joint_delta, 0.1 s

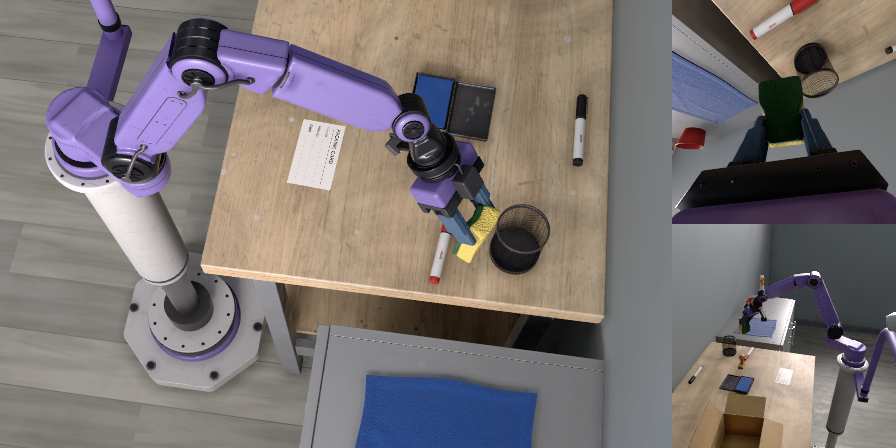R joints 31 -33 25 95 -27 33 46, 613 -103 1083, 49 -23 -84, 41 91 -1, 46. Camera 526 -627 2242, -8 39 -92, 99 14 -3

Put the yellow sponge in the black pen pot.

R497503500502488489518498
